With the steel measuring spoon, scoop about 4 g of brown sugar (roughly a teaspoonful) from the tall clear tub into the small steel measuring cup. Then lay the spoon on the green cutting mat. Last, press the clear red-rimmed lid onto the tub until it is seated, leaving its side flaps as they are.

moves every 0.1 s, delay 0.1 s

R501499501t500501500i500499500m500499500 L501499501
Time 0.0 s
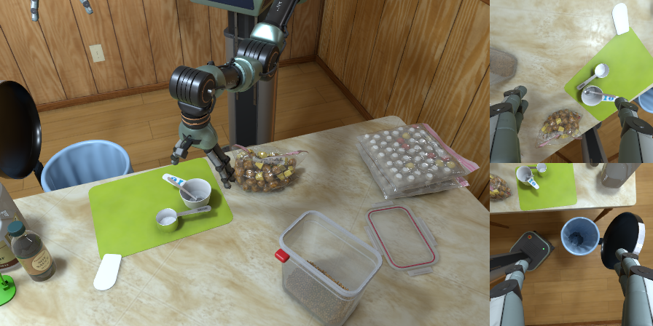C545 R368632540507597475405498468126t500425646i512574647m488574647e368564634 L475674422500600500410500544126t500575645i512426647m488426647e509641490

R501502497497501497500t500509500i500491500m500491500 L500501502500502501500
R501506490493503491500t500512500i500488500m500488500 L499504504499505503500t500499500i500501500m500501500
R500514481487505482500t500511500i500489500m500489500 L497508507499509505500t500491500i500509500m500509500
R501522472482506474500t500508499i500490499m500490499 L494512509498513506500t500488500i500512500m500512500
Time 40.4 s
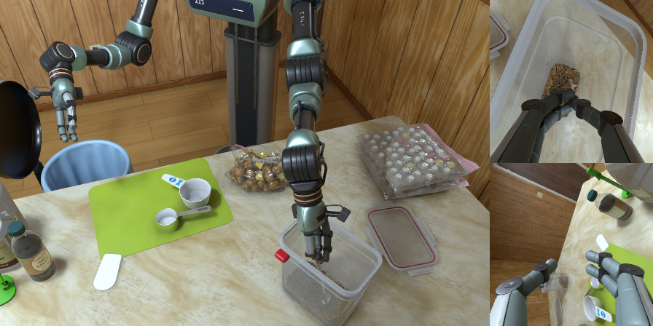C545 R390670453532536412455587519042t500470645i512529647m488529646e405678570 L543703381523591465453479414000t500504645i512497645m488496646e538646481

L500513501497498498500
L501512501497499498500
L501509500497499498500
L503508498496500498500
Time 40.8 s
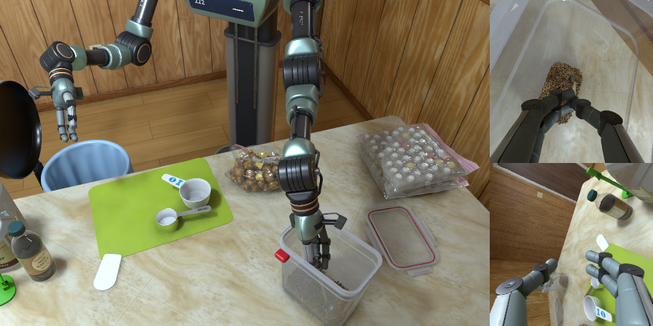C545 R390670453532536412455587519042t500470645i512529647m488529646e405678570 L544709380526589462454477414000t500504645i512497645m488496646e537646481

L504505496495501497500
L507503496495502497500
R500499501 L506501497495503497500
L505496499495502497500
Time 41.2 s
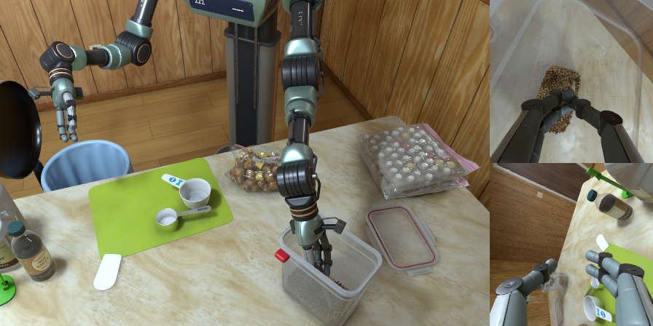C545 R390670453532536412455587519042t500470645i512529647m488529646e405678570 L545711378529586457452474416000t500503645i512497645m488496646e536647482

L503493501496501498500t500492496i500505497m500510495
L501489502496501498500t500490495i500507497m500511495
L500486503496501498500t500492496i500506498m500510495
L499483504496501498500t500493497i500504498m500509496
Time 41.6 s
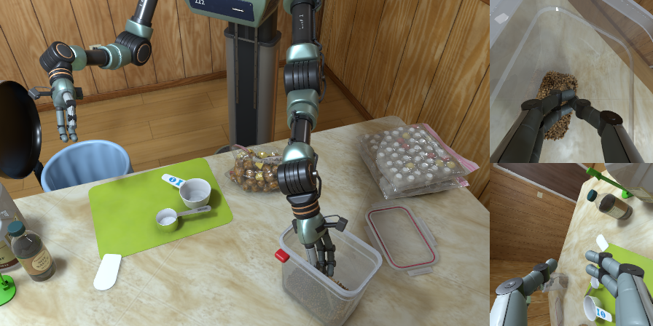C545 R390670453532536412455587519042t500470645i512529647m488529646e405678570 L546709377531582451449471419000t500503645i512497645m488496646e539652485

L498481504496500498500
L498480504496500498500i500504498
L498480504496501497500
L499479505494502496500
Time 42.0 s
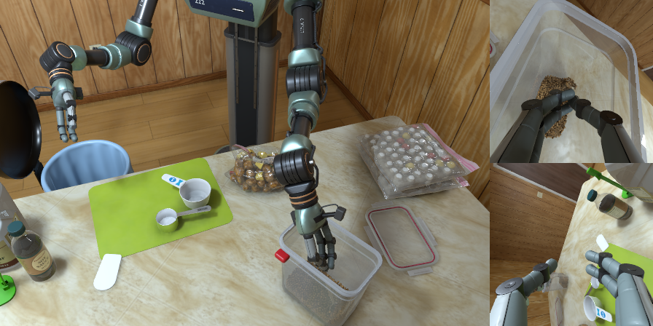C545 R390670453532536412455587519042t500470645i512529647m488529646e405678570 L546701378533578446448467421000t500504645i512497645m488496646e541659489

L499477507492502496500
L500476510491503495500
L501476511490505495500
L503475514487507494500
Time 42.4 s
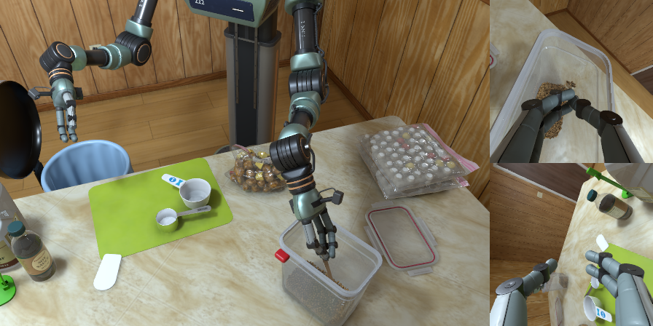C545 R390670453532536412455587519042t500470645i512529647m488529646e405678570 L545692381535569437442463427000t500504645i512497645m488496646e546666495

L505474515486508494500
L505473516486508494500t500492496i500505498
L505471515487508495500t500493496
L503471514490506496500
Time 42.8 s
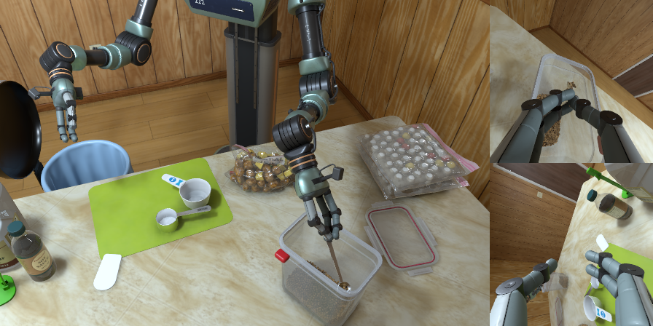C545 R390670453532536412455587519042t500470645i512529647m488529646e405678570 L547681386532552421432455442000t500504645i512497645m488496646e557673505

L501472511492505497500i500504498
L499477508494503498500t500493497
L499483506496502499500
L499490504
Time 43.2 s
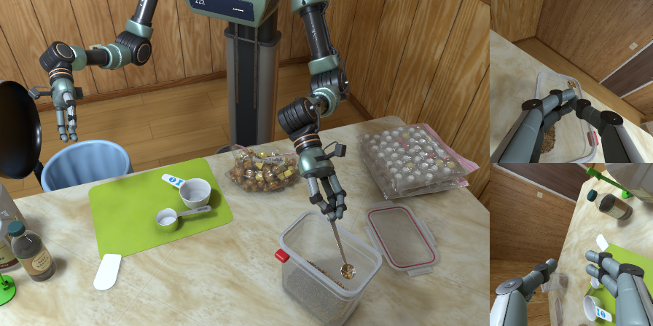C545 R390670453532536412455587519042t500470645i512529647m488529646e405678570 L547671390529542414426452452000t500504645i512497645m488496646e563673508

L500495502499500500500
L500498501
hold
hold
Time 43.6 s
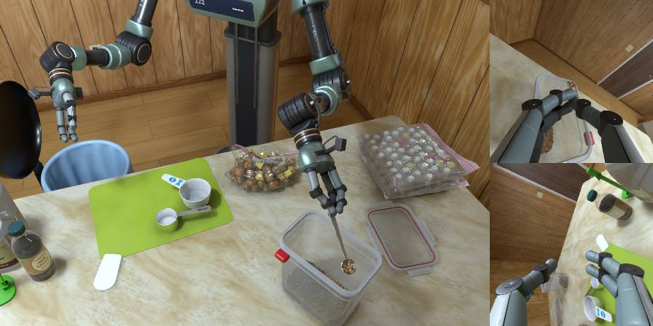C545 R390670453532536412455587519042t500470645i512529647m488529646e405678570 L547669390529541414426452453000t500504645i512497645m488496646e563673508

hold
hold
hold
hold
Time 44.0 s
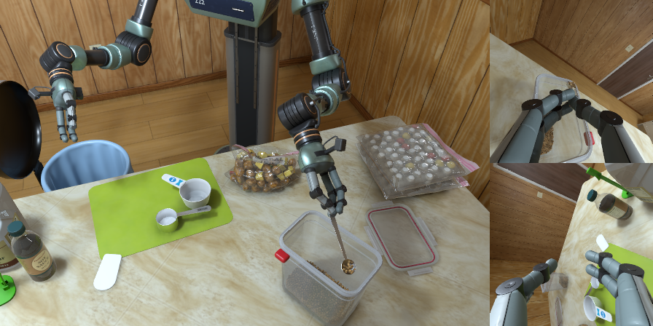C545 R390670453532536412455587519042t500470645i512529647m488529646e405678570 L547669390529541414426452453000t500504645i512497645m488496646e563673508

L500497503499501499500
L499496506497502499500
L495494509496505498500
L490493512495507498500
